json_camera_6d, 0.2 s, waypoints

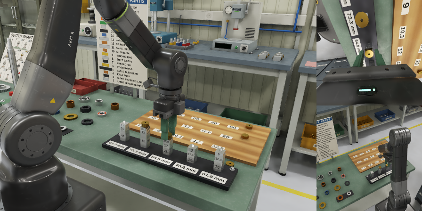R 32 88 852, -2 93 36, 56 -29 78, 32. Base. Camera 468, 2 -93 -37
{"arm": {"position": [0.032, 0.088, 0.852], "rotation": [-0.828, -0.221, 0.515, 0.560, -0.288, 0.777], "gripper": 0.032}, "base": [0.000, 0.000, 0.000]}

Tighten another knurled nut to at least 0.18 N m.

{"arm": {"position": [0.032, 0.087, 0.852], "rotation": [-0.850, -0.208, 0.483, 0.526, -0.298, 0.797], "gripper": 0.000}, "base": [0.000, 0.000, 0.000]}
